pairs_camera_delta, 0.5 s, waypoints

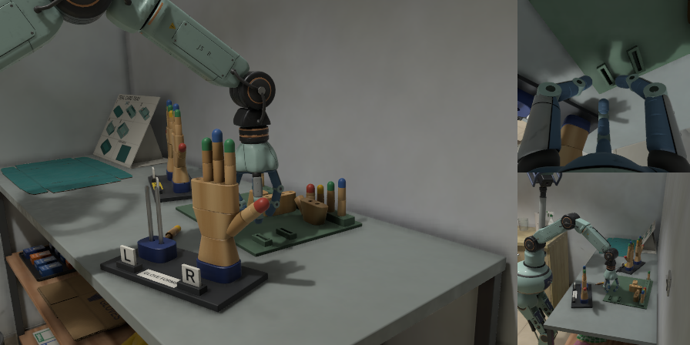R -3 83 969, 4 97 22, 90 6 -44, 40, tips 0 -28 146, 25 14 147, -24 14 147. Base. Camera 372, -3 -97 -22

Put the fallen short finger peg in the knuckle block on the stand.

position x=-3 y=-8 z=-5 rotation rx=-0.2 ry=+0.0 rz=+0.2 grip=-1 thumb thumb_x=+0 thumb_y=+0 thumb_z=+0 index index_x=+1 index_y=+0 index_z=+0 middle middle_x=+0 middle_y=+0 middle_z=-1 | base forward=+0 left=+0 turn_left=+0.0
